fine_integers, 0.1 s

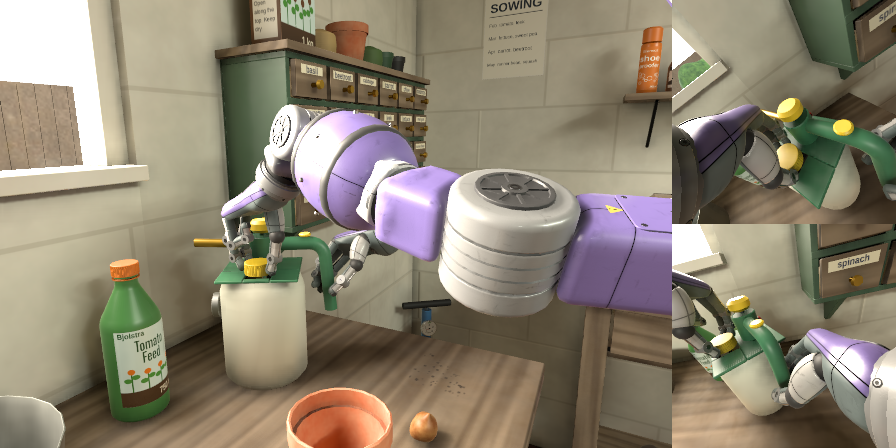R 674 78 143, 22 67 -71, 95 -32 0, 24, tips 15 27 125, 21 66 126, 4 67 125, -12 67 122. L 737 178 200, 7 -4 -100, -100 5 -7, 36, tips 15 -19 124, 24 -71 125, 6 -70 126, -10 -43 56. Camera 301 669 388, 50 -84 -20, -86 -51 -2
67406,7751,14263,-20704,-14923,-8572,2385,1492,2748,12451,2099,6615,12575,409,6653,12521,-1244,6658,12183,73669,17833,19950,-21451,22607,-1224,3582,1547,-1950,12414,2361,-7108,12520,615,-6957,12585,-980,-4325,5554

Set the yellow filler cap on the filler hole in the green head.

67425,7767,14249,-20704,-14924,-8568,2385,1477,2793,12473,2100,6639,12539,413,6618,12546,-1241,6665,12180,73661,17952,19699,-22120,21815,-1050,3441,1597,-1897,12414,2364,-7114,12526,616,-6965,12589,-979,-4333,5556
